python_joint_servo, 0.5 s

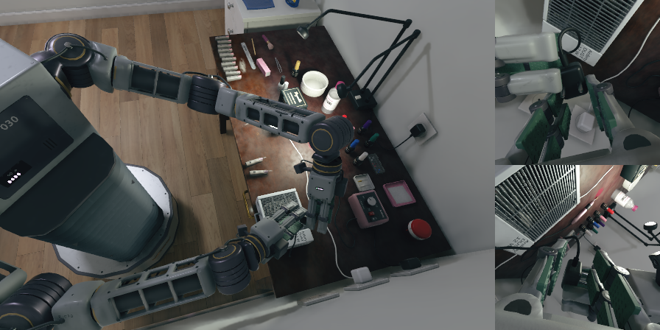R joints 69 -2 -57 54 -94 42 -148, 745 251 910, 32 86 -40, -22 48 85, 40. L joints 69 31 -35 60 71 -86 15, 801 275 926, 37 -45 -81, 9 89 -45, 33. Torso joints 179. Camera 694 18 1549, -19 41 -89, 85 52 7
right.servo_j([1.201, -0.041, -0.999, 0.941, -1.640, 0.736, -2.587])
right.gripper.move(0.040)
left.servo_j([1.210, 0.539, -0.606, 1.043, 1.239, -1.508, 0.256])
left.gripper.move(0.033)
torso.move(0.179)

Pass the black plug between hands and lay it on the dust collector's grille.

right.servo_j([1.319, 0.033, -1.151, 1.050, -1.852, 0.884, -2.246])
left.servo_j([1.210, 0.540, -0.608, 1.046, 1.236, -1.509, 0.262])
left.gripper.move(0.023)
